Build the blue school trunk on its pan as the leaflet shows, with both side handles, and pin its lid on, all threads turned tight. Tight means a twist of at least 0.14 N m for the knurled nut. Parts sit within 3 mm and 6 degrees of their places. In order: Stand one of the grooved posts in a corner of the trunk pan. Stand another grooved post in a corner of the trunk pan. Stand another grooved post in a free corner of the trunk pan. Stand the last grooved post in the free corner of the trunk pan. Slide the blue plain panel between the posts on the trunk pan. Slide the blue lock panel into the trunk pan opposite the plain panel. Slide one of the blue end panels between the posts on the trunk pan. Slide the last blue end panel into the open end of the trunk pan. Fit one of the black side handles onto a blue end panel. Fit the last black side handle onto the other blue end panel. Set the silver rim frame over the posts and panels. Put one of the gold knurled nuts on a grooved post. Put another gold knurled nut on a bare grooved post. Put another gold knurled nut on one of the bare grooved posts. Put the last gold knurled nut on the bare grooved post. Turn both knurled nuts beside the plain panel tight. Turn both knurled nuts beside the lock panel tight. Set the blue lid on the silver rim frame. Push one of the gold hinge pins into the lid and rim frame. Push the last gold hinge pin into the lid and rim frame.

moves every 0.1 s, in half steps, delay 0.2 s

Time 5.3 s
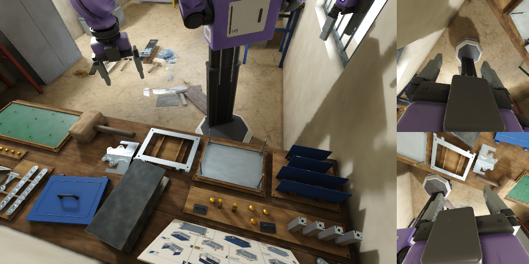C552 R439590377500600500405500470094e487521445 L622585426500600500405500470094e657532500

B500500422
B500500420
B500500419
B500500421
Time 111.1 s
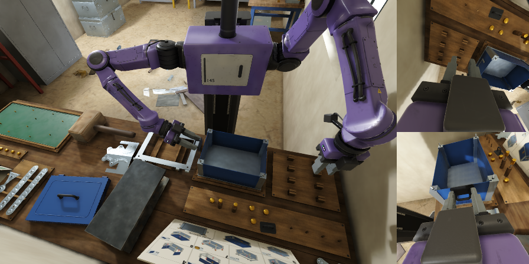C552 R494663364588542477475500403038e392609433 L591635318500600500400500509029e587543394

R510506497
R517512495
R521518494
R519516494
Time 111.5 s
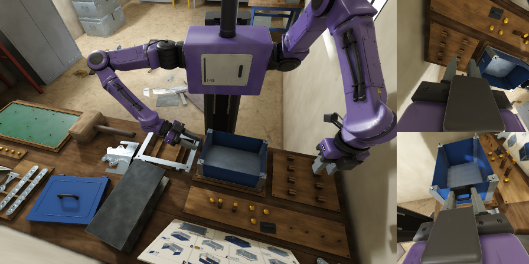C552 R495663364588542477475500403038e392609433 L591635318500600500400500509029e587543394

R513512496
R506510498
R502516499
R500520500
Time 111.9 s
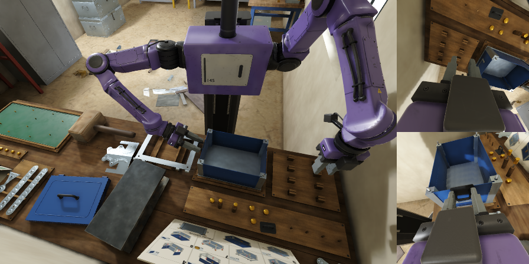C552 R498666363588542477475500403038e393609428 L591635318500600500400500509029e587543394

R500518500
hold
hold
hold
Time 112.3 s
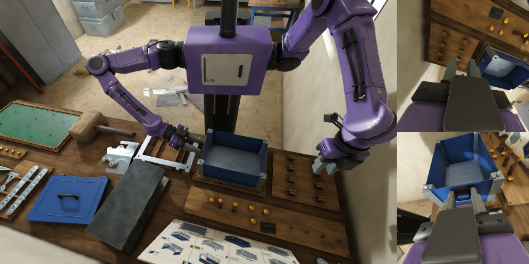C552 R498669363588542477475500403038e393610427 L591635318500600500400500509029e587543394

hold
R498520501
R498536501
R498542501
R498534501
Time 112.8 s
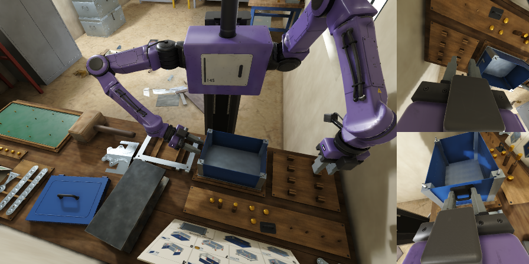C552 R498670363588542477475500403038e393610426 L591635318500600500400500509029e587543394

R500520500
hold
R500504500
hold
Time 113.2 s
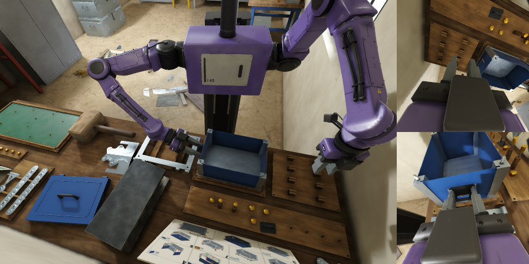C552 R498675363588542477475500403038e394612425 L591635318500600500400500509029e587543394

hold
R500502500500500500518 L497504497502536499526
R496502501 L492510494502572499500
R473502508 L483522486502600501500
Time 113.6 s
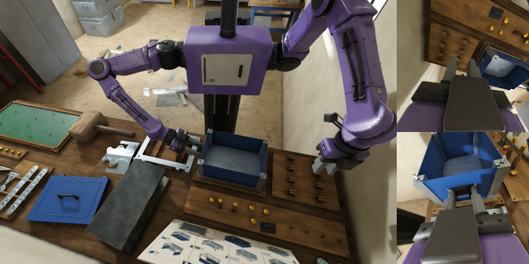C552 R498676363588542477475500403038e394612425 L591635318500600500400500509029e587543394

R452498513503500503500 L477532480502610501500
R444494507520508511500 L472540475502606501500
R451488496540518521500 L467544473502600501500
R454476479555526529500e497460505 L463548469502594501500e518528469
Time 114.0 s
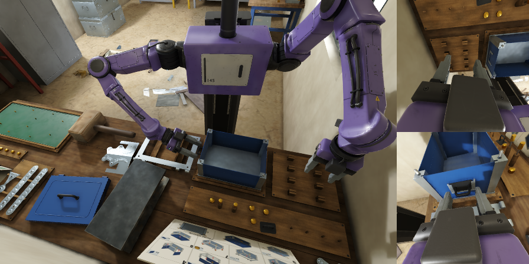C552 R494676364588542477474500403056e393612428 L589637316500600502414499551055e592545391

R444460461563536535500e500452494 L462556464503594503500e515548447
R427442445564542539500 L456562459503598503500
R408428432561548542500 L451570454503604503500
R398416425557550543500 L444576452504610505500
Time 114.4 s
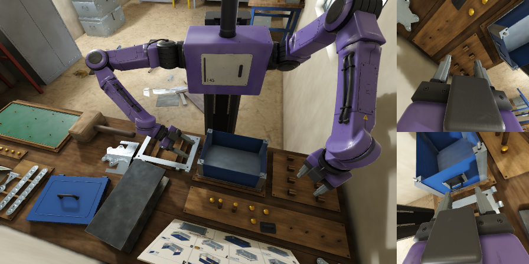C552 R485671361577561481460522411056e392607431 L582646311500600504459497591055e596551383

R392408420553552542500 L441580449504614505500
R392402420548552542500 L441582449502614508500
R392400420544554541500 L442580449502614508500
R391398423543558543500 L446578452502614508500
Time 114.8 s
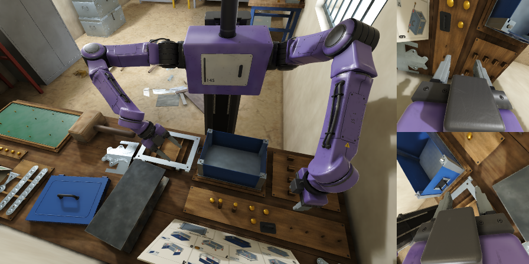C552 R469659350556582485432534435056e393598427 L574658303501600506518494598055e596564372

R391400425540564548500 L449572455502616508500
R397406429537572553500 L452568458502616508500
R413422443532576557500 L458558465503616510500
R433440458525574555500 L463550469504614511500
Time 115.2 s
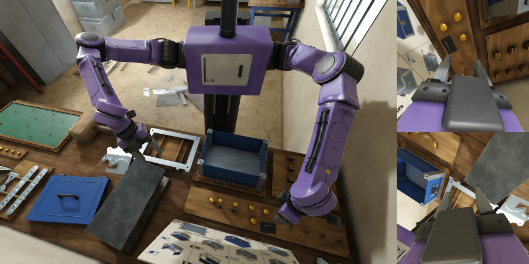C552 R452644337531595492409527468056e399584419 L565670295501600508573494568055e593580363

R459462477517554541500 L475536478504614511500
R478478488508530525500 L481526485503606510500
L489514493502576508500
R496496499 L493506498501544504500
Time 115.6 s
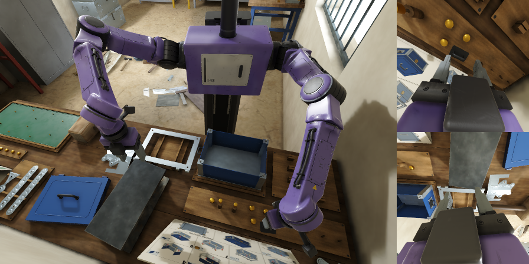C552 R442635331503600499400503505056e411568410 L560678290501599510599498511055e588594359

hold
hold
hold
L499504498
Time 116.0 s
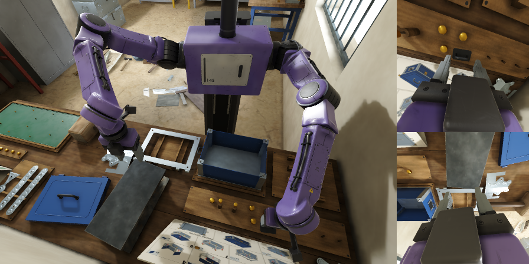C552 R441634331500600500400500508056e413566409 L559679290502599511599500485055e587598359

L498520499500498500500
L495540497500496500500
L496556499
L498560499
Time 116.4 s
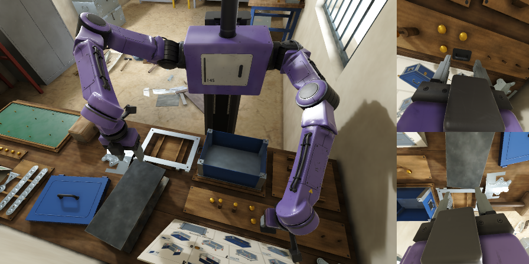C552 R441634331500600500400500508056e413566409 L559680290501599510599500485055e586599359

L498546501
L500530500
L500514500
L500506500498500501460
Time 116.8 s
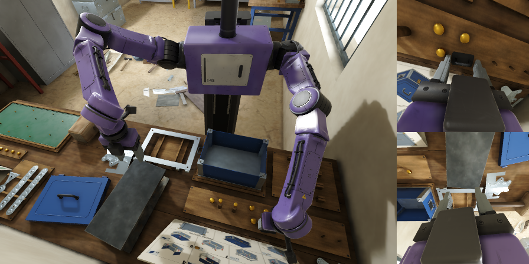C552 R441634330500600500400500508056e413566409 L558689289501599511599500486055e584605358

L500502500500500500460
L500500500500500500460
L500500500500500500490
L500498500500500500490
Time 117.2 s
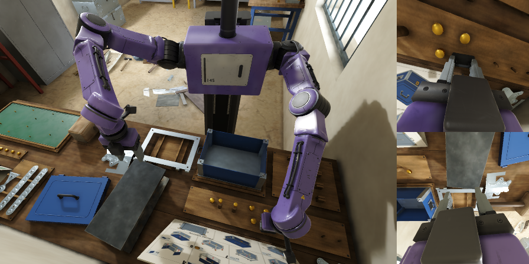C552 R441634330500600500400500508056e413566409 L558690289501599510599500486038e584606358

L500480500500500500490
L501456502
L505412515
L510374533
L519356557
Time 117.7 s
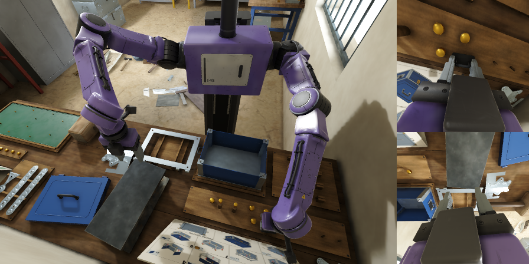C552 R441634330500600500400500508056e413566409 L558688289501599510599500486038e584605358

L526360578502494501500
L522390579504462507500e584388548
L515420571511426515500
L510444560517400520500
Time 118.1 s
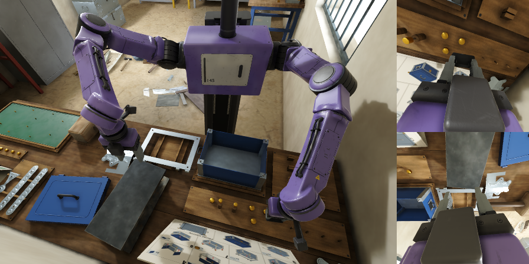C552 R441634330500600500400500508056e413566409 L560668296501600509599500487038e594584362

L507456550521390521500
L506462548527390519500
L506464548531390518500
L506466548534392517500
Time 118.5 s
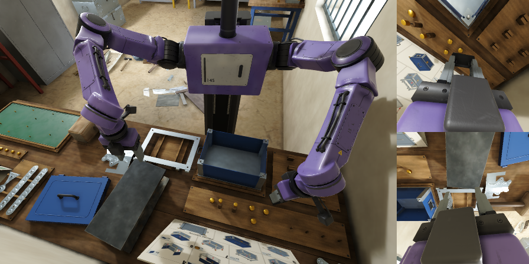C552 R441634330500600500400500508056e413566409 L562657306487598512595509531038e605572369

L506470548541392517500
L507472550546396515500
L506476548551398516500
L508478548555400515500
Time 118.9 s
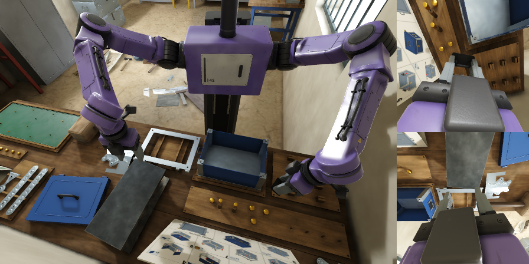C552 R441634331500600500400500508056e413566409 L563651314469594516560506580038e613567375

L508480548558402513500
L508482548564404512500
L508486548568408511500
L506490546572412511500
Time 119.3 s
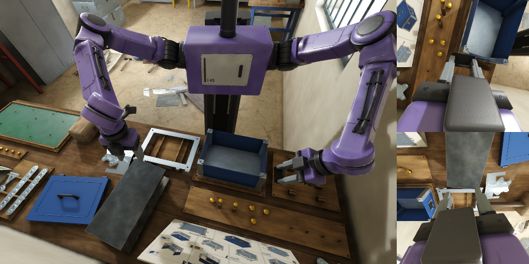C552 R441634330500600500400500508056e413566409 L564648322452585519508483598038e619563381

L507492544576416510500
L507496544580420509500
L507500542585424510500
L506504540586428509500
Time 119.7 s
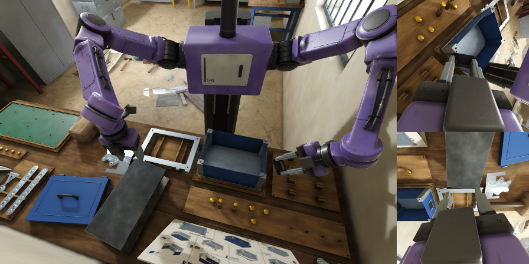C552 R441634330500600500400500508056e413566409 L565646329436574521465448577038e624562386

L505508538590432508500
L507512536592436507500
L506518534596440506500
L505522530598444506500
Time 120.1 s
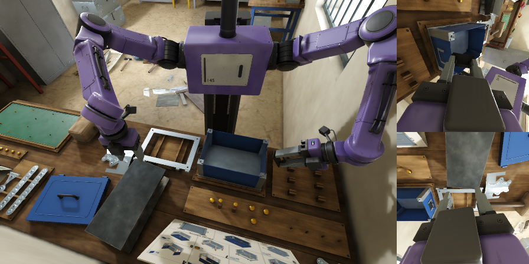C552 R441634330500600500400500508056e413566409 L566646335423560523446420526038e627563387

L504526528600448505500e506532479
L505532524602454506500e504540474
L505536522604458506500
L503542518608464505500
